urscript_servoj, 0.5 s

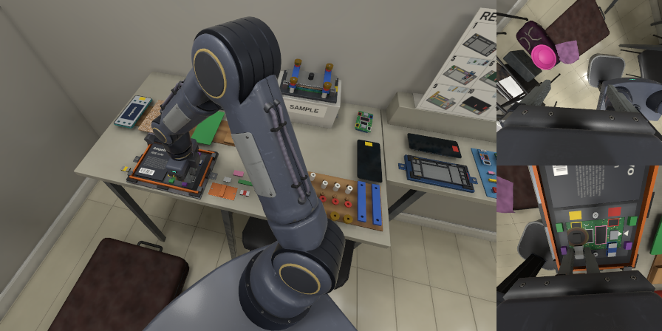R joints -24 43 -18 102 -12 41 -21, 464 -133 28, 0 0 -100, 64 -77 0, 20. L joints 24 -13 5 87 -18 98 -23, 276 406 365, 0 0 -100, 0 -100 0, 110. Torso joints 533. Base. Head -36 56. Camera 30 -41 675, 46 -33 -83, -59 -81 0
servoj([-0.4121, 0.7461, -0.3137, 1.7815, -0.2025, 0.7109, -0.3617]) # right
rq_move(208) # right
servoj([0.4240, -0.2280, 0.0876, 1.5263, -0.3125, 1.7164, -0.4028]) # left
rq_move(0) # left
set_torso([0.533])
set_base([0.000, 0.000, 0.0000])
set_head([-0.6309, 0.9699])

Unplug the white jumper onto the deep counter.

servoj([-0.4112, 0.7538, -0.3140, 1.7849, -0.2032, 0.7003, -0.3597]) # right
rq_move(254) # right
